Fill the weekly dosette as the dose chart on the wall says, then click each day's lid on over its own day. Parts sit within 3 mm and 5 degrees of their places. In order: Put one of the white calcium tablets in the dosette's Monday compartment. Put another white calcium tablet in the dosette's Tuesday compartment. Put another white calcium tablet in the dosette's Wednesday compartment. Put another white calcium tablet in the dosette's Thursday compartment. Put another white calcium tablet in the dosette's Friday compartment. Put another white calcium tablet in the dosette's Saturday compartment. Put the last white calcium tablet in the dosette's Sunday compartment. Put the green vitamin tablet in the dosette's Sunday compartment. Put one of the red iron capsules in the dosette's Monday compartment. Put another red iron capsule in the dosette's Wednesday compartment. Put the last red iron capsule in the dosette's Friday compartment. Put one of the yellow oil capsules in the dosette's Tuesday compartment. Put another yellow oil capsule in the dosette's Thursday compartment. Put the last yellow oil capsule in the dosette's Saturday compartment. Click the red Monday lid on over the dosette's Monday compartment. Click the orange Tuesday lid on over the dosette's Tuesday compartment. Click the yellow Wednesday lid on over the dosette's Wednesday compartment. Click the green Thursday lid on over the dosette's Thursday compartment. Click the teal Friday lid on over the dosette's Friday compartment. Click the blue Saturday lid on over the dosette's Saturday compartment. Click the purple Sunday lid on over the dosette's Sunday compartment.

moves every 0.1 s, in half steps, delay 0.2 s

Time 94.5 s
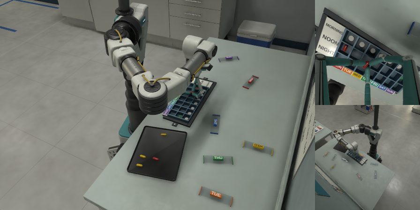C542 R528720500500600500452500412010t500488666i510505667m491505667e485648423

Rt500502499
Rt500501499i500499500m500499500
Rt500499500i501500501m499500500
Rt500499500i502501501m499501501
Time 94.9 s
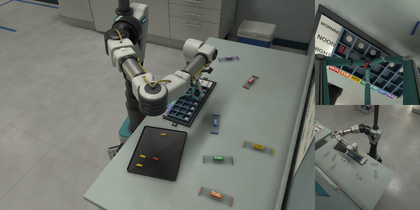C542 R528723499500600500453500412010t500488666i509505666m491505666e485649423

Rt500498500m498501501
Rt500498500i504502501m497502501
Rt500496500i505503502m495503501
Rt500497500i506503502m494503501
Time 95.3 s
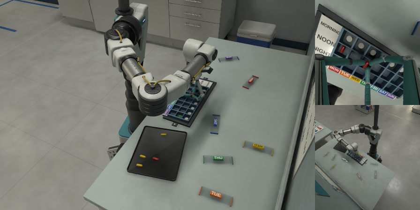C542 R528723499500600500453500412011t500486667i510506666m491506666e485649423

Ri506503502m494503501
Rt500498501m496502502
R499500502t500496501i507504503m494503502
R499490502t500495501i507504503
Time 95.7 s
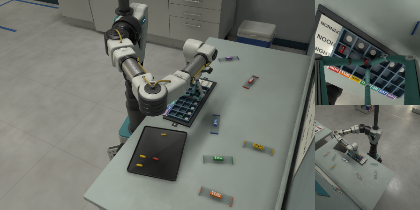C542 R528723499500600500453500412020t500483666i513508666m486508666e485649423

R498480499t500494502i507504503m494503503
R489464481i505503503
R476452456t500500501i499499499m501500499
R457452422t500504498i495497497m504498497
